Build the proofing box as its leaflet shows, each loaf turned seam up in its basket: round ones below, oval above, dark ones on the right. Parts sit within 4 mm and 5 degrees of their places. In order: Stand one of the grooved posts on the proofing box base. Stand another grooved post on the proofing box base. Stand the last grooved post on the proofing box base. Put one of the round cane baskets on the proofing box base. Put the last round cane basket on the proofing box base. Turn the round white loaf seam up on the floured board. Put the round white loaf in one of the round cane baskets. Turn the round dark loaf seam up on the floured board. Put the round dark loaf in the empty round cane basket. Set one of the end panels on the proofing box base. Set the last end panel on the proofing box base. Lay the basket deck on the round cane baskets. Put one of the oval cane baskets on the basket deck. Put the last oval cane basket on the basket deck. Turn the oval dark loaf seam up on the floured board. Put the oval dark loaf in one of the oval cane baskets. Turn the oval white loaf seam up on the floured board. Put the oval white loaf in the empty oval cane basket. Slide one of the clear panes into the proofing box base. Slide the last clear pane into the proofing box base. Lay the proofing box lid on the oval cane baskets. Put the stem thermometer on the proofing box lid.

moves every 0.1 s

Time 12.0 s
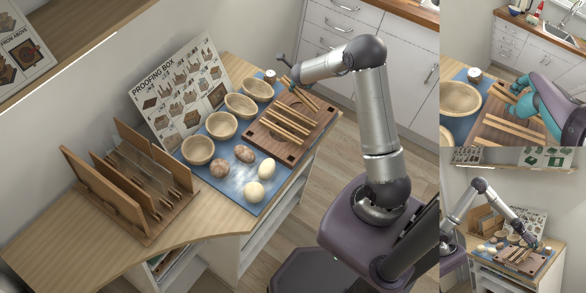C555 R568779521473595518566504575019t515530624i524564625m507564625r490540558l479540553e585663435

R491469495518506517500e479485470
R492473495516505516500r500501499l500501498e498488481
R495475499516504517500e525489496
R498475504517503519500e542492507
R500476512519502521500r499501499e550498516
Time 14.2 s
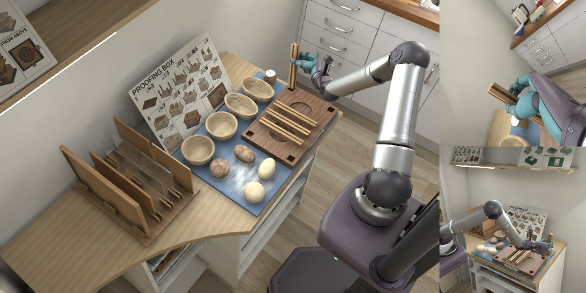C555 R572770549421518558561518577019t515530624i524564625m507564625r490542556l478542551e627687457

R502503498501496502500
R502503497501496501500
R501504498500497501500
R501504498
R500503499
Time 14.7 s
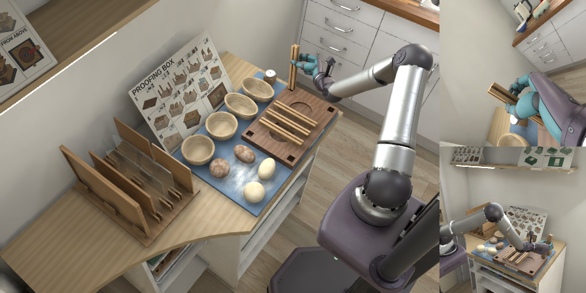C555 R572772548418517555557519580019t515530624i524564625m507564625r490542556l478542551e630689457

hold
R500500501
R500500502
R500499504
R500499504
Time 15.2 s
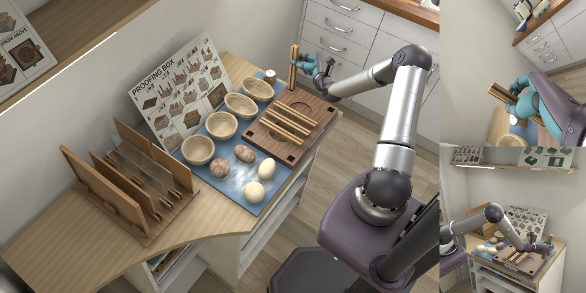C555 R572773549418517555557519580019t515530624i524564625m507564625r490542556l478542551e630690458

R500499502502500500500
R500500498504500500500
R500501493507500501500
R501502488510500501500
R502503484513500501500
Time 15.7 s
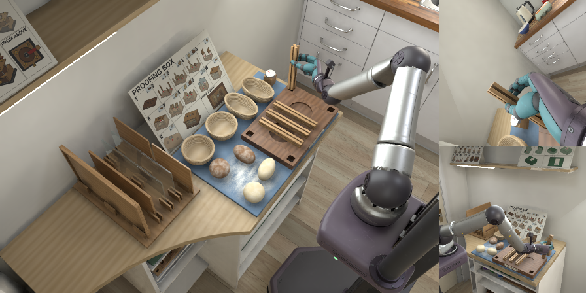C555 R572773549418513556557515581019t516530624i524564625m507563625r490542556l478542551e631693459

R502505482514500501500
R502507481514500502500
R502509481513500502500
R501510485510500501500
R501510490
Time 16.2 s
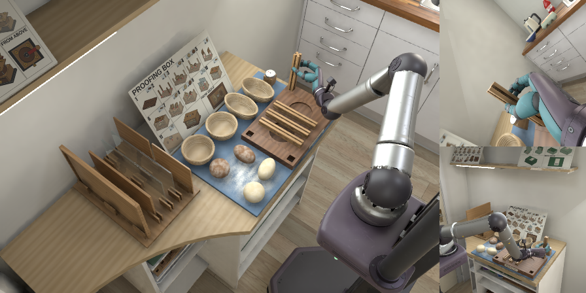C555 R573776542418501557557501582019t516530624i524564625m507564625r490542556l478542551e633702462

R500509494
R500507496
R500504497
hold
hold
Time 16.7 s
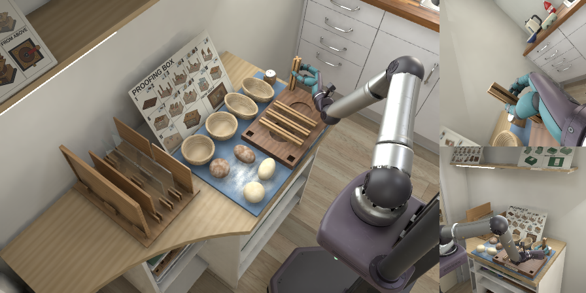C555 R573779541418500557557499582019t515530624i524564625m507564625r490542556l478542551e633706463

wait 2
Rt501512497i499494499m499495499r500501500
Rt500504499i500498499m500498499r500501500
Rt500499500i500501500m500501500r500499500
Rt500497500i500503500m500503500r500499500
Rt500496500i500505500m500505500
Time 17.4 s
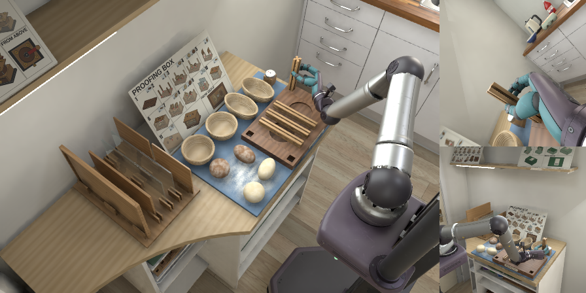C555 R573779541418500557557499582022t515528624i524566625m507566625r490542556l478542551e632706463

hold
Rt500497500m500502500r500500502l500499501
Rr500500503l500499503
R501498498r500499503l501497504
R507496494m500501500r500499506l501499505
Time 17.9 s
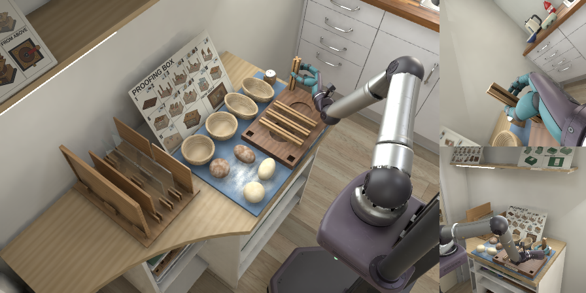C555 R573779541418500557557499582030t515524624i524570625m506569625r490541559l478540553e632706463

R513493490l501499503
R516492487r500499504
R515492488r500500502l500500502
R510494491r500500502
Rr500500502
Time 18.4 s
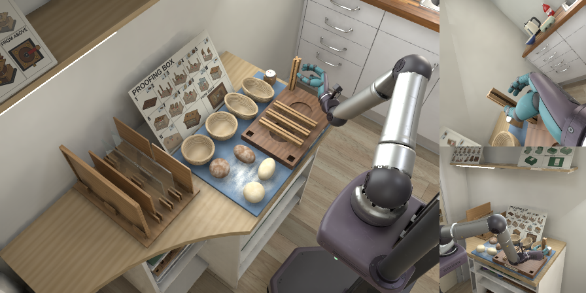C555 R578777537418500557557499582031t515524624i524570625m506570625r490540565l478539558e636702461

Rl501500502
hold
hold
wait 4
R503497488497500496500
R506495476493501491500
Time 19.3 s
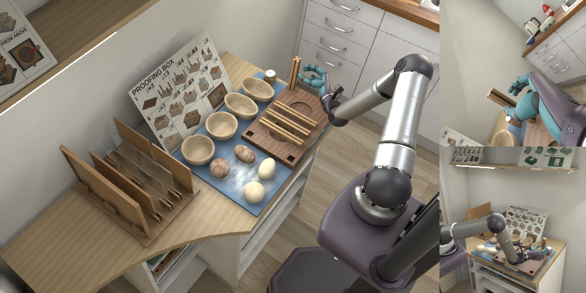C555 R579776535418502557557499582031t515524624i524570625m506570625r490540566l479539559e636701460

R510492461488503484500
R511492452483504478500
R507491452480504474500
R501492456479503471500
R494494466478503470500
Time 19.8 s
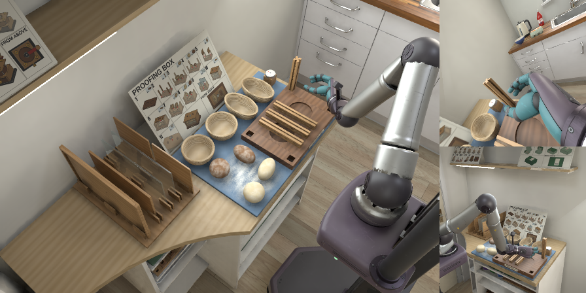C555 R583775518428542556561499579031t515524624i524570625m506570625r490540566l479539559e630677450

R487496474478502469500
R481499482478502469500
R477501487478501470500
R475503491479501474500
R476505495481501477500
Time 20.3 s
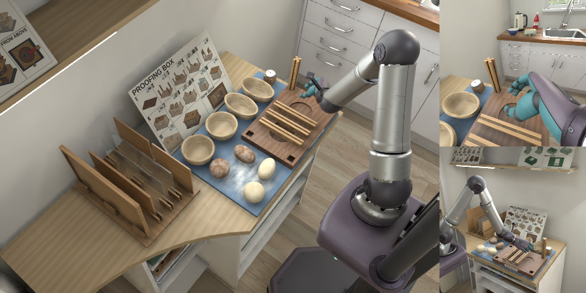C555 R578777512454579541562496578031t515524624i524570625m506570625r490540566l479539559e603659436

R477507496483500480500
R478508498485500482500
R479508500486500484500e449508489
R480510500487500485500e471510500
R482513500485500484500e491513513
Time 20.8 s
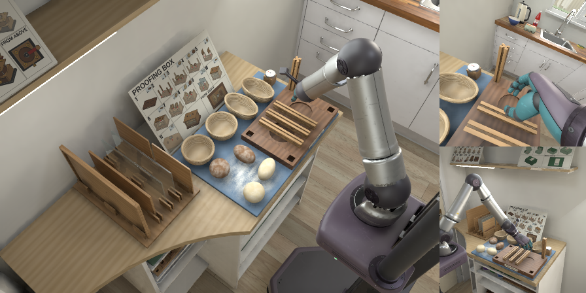C555 R569781510479595521562496579031t515524624i524570625m506570625r490540566l479539559e580660429

R481520499482500482500e498519524
R481525498481501482500
R484528496484501486500
R490524496489500491500
R496515497
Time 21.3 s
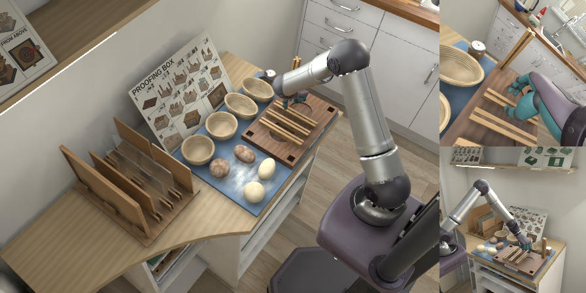C555 R564791509499600501562500579031t515524624i524570625m506570625r490540566l479539559e578669439

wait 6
R501500500
hold
hold
R501499500
hold
hold
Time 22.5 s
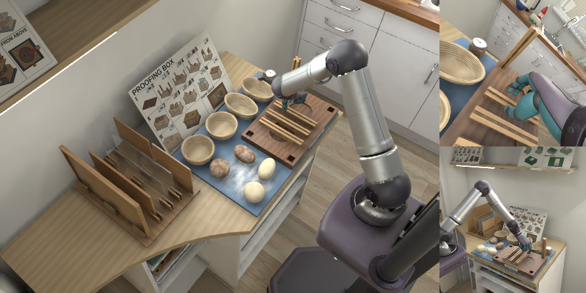C555 R564793509500600500561500579031t515524624i524570625m506570625r490540566l479539559e578670440

R500508500
R500517500
R500523500
R500521500
R501514499
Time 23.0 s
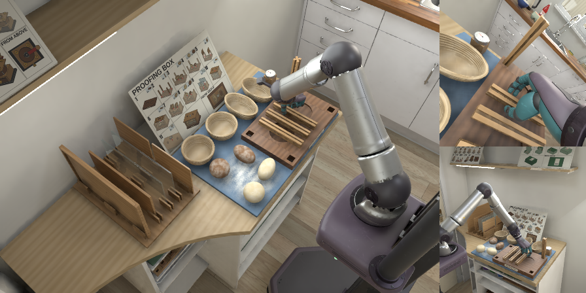C555 R564799509500600500561500579031t515524624i524570625m506570625r490540566l479539559e575674443

hold
R501502499
hold
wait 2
Rt500505500i500495500m500495500
hold
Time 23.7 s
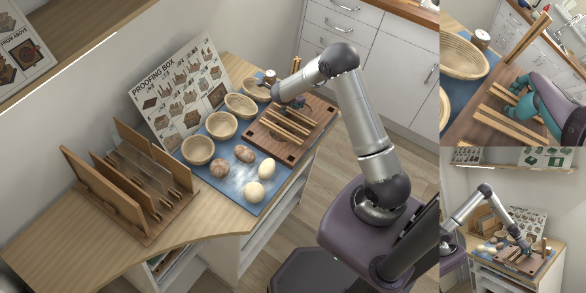C555 R564801509500600500561500579030t515524624i524570625m506570625r490540566l479539559e575675443

Rt500505500i500495500m500495500
Rt500504500i499495500m500495500
Rt500499500i499495500m500495500
Rt500503499i499499499m500499499
Rt501510497i499497498m500498498r500500498l500500499
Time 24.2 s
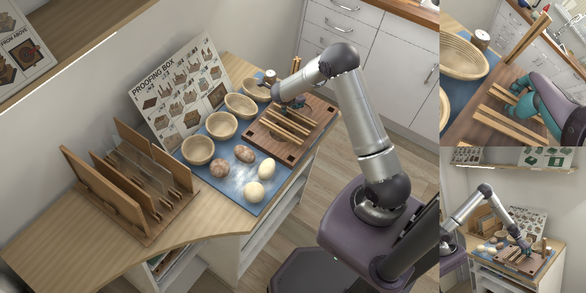C555 R564801509500600500561500579021t515527625i524563626m507563625r490540566l479539559e575675443

Rt501517495i499496498m499496498r500500497l500500497
R501493499500501500500t501516495i499493498m499494497
R502483499501501500500r500500497l501500497
R507468498505505501500t501513496m500493497r500500497
R515455495511511502500l501501498
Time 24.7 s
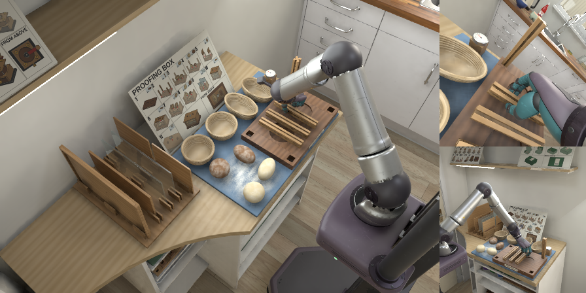C555 R564798509500600501562499578018t515531624i523564625m506564625r490540562l479539556e576673441

R524449493517518503500r500500497l500500498
R530449491522522504500
R533454492525525505500r500501497l500500498
R534459493526526505500e491483470
R535465496527526505500
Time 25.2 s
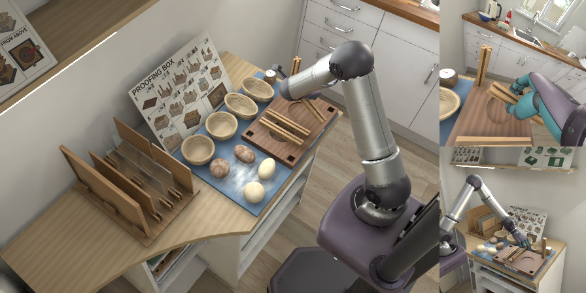C555 R574778508498596528581485557018t515531624i523564625m506564625r490540558l479540553e576661428

R535470497527526505500r500501498l500501499
R535475498527527505500
R535477499527527506500
R534479500527526506500r499501499l500501499
R533480500527526505500
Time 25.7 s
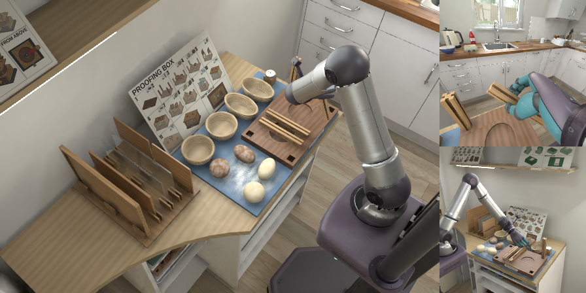C555 R590765509509577563597480511018t515530624i523564625m506564625r490542556l478541551e572660423

R533482500527526505500
R531484500528526505500
R530487501528526504500
R529492501528525504500
R528499502528525504500
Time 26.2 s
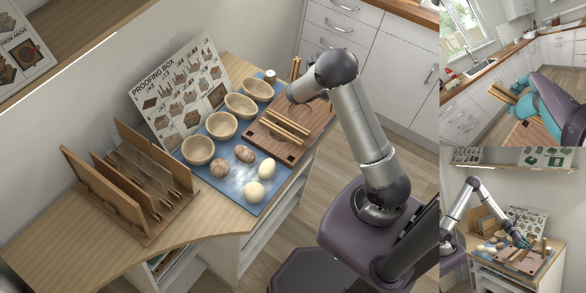C555 R603758511531549581595491470018t515530624i523564625m506564625r490542556l478542551e567666427

R527507503528525505500
R524517504527525505500
R522527505525523504500
R517532504520518503500
R511531502513511502500
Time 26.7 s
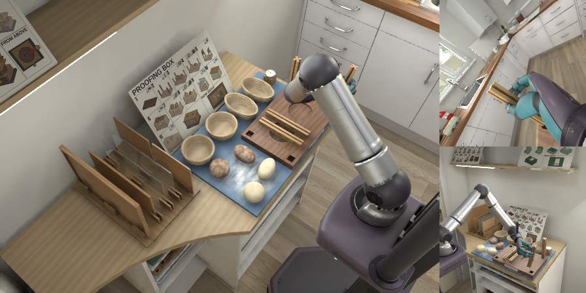C555 R613763512554524581581512442018t515531624i523564625m506564625r490542556l478542551e561680438

R506524500
hold
hold
hold
R500500500
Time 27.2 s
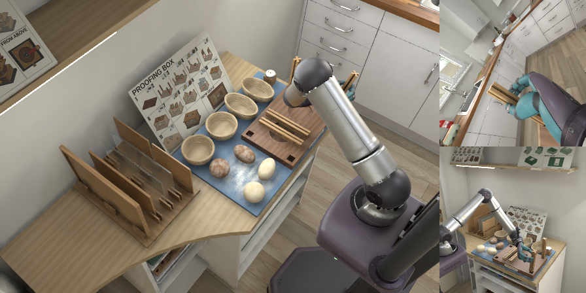C555 R615770513559518579577518438018t515531624i523564625m506564625r490542556l478542551e560686441

hold
hold
hold
R499501498500502500500
R498502498500504500500
R498504498500504500500
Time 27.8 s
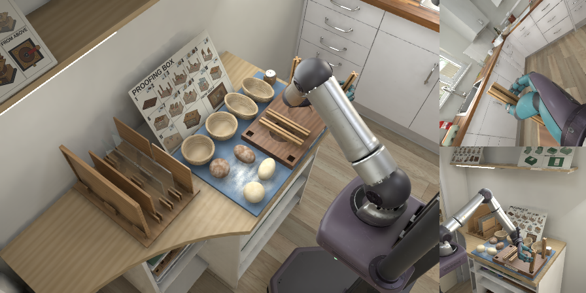C555 R614771513560518578576518437018t515531624i523564625m506564625r490542556l478542551e560687442

R500504499
R501504499
hold
R502501499
R504500500
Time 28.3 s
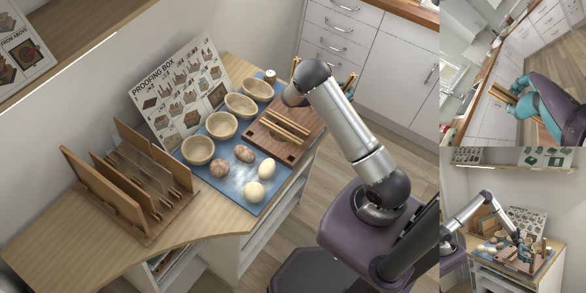C555 R614772513562518576574518435018t515531624i523564625m506564625r490542556l478542551e559688443

R506500500
R507500500
R504500499500500499500
R501500499501500497500
R495501498501500493500
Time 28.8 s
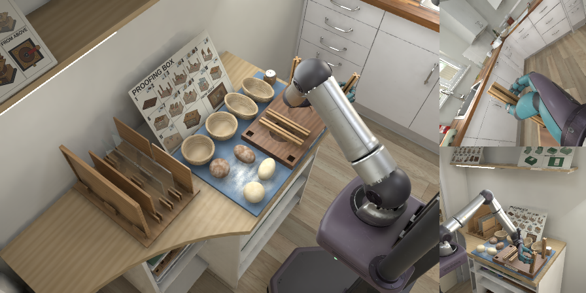C555 R616772513562517576574517435018t515530624i523564625m506564624r490542556l478542551e560689443

R490503498501500490500
R486504498501500487500
R485506498502500486500e479533500
R484508497502500486500
R483510497502500487500
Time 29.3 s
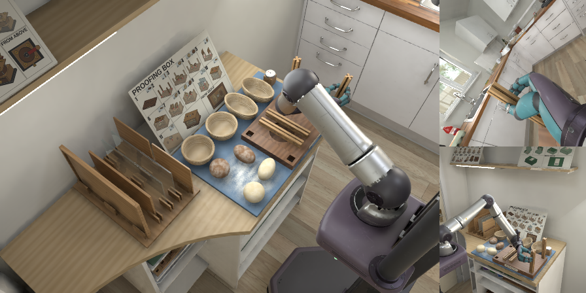C555 R611774512564505577576506436018t515530624i523564625m506564624r490542556l478542551e553699443

R487511497501500491500t500513496i500493498r500501500
R491510498
R496509499
R499507499500500499500
R500505500
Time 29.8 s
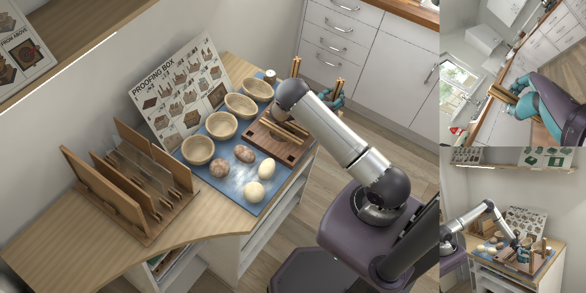C555 R607778512564499577577500436018t515530624i524564625m506564624r490543556l478542551e549707444

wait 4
Rt500507498i500497499m500497499
Rt499500500i500499500m500499500
Rt500498500i500502500m500502500
Rt500496500i500504500m500504500
Ri500504500
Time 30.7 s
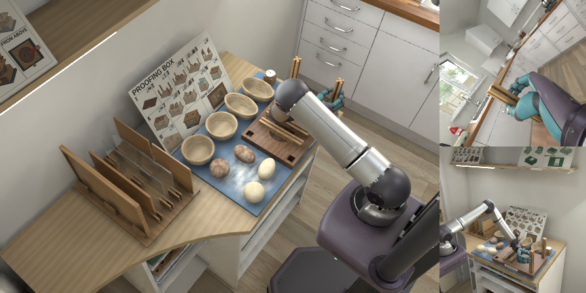C555 R607779512564499577577500436023t515528624i524566625m506566625r490543556l478542551e549708444

Rr500500501l500500501
Rt500498500i500502500m500502500r500497503l500499504
Rr500498506l500499503
R498498496r500499504l501498505
R493495490r500500503l500500503
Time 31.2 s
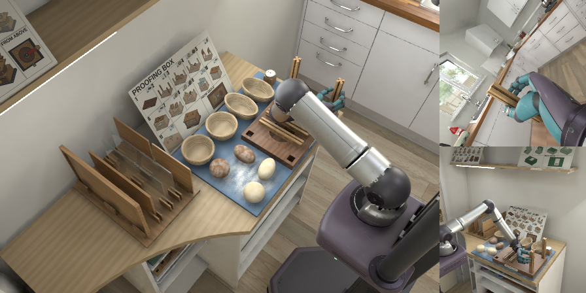C555 R607779512564499577577500436029t514525624i524569625m506569625r490541561l478540555e549708444

R489493486t501499501r500500502l500500502
R487492484r500500502l500500502
R490494487i499501500r500500502
R495496492m500501501r500500502
Rr500500502l501500501
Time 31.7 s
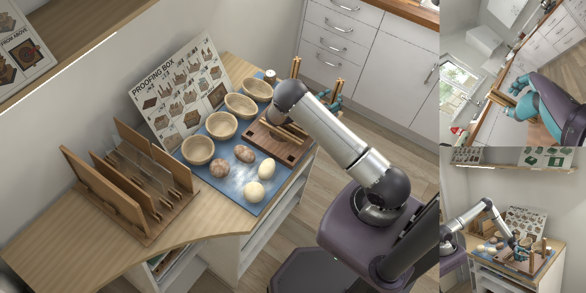C555 R602776506564499577577500436031t515524625i524570625m507569625r490541564l478540558e547705441

R500499499r500500502
hold
Rl500499501
R501499499499500500500
R500499495496497500500
R498497491491494500500
R496496485484489500500
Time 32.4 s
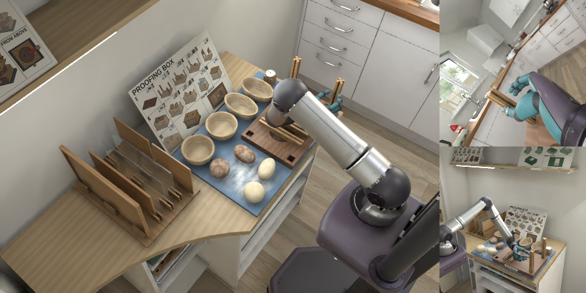C555 R602776505562502578578498438031t515524625i523570625m507570626r490541566l478539560e547703439

R494495482478486500500
R491495482474483500500
R487495484471481500500
R484495487471480499500
R481495491470480499500
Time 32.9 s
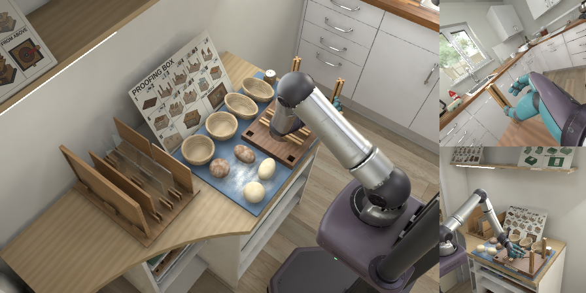C555 R597775499543531585590478462031t515524625i523570625m507570626r490541566l478539560e548688431

R478496495471480498500
R476497498471480498500
R474497500471479498500
R474497501471479498500
R474497502471479498500
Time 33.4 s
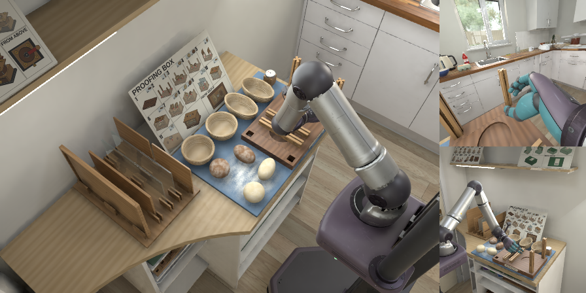C555 R586775498521564574594467501031t515524625i523570625m507570626r490541566l478539560e556673425

R474497503471479498500
R472498505472478498500
R471499505472478498500
R470503505472477499500
R469508505472477499500
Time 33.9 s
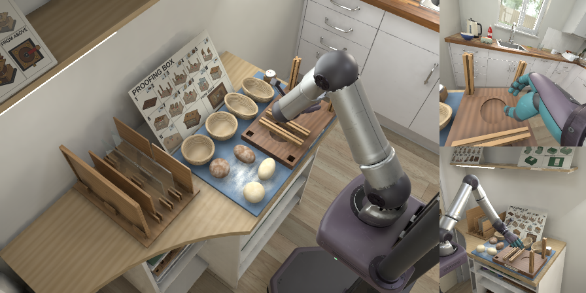C555 R573776498506588547587472542031t515524625i523570625m507570626r490541566l478539560e567663423

R468514506472477499500
R467520506472478498500
R468526506474479498500
R471530505476481499500
R478529503482485499500
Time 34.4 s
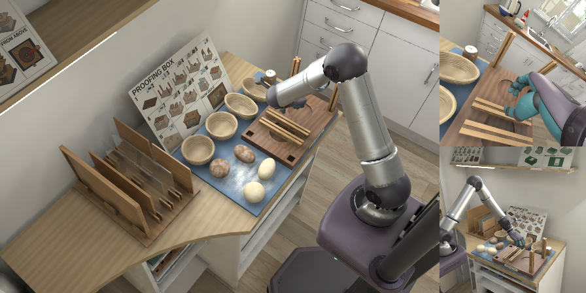C555 R561784499500599514570490570031t515524625i523570625m507570626r490541566l478539560e573664430

R486525502489490500500
R493517500494495500500
hold
hold
hold
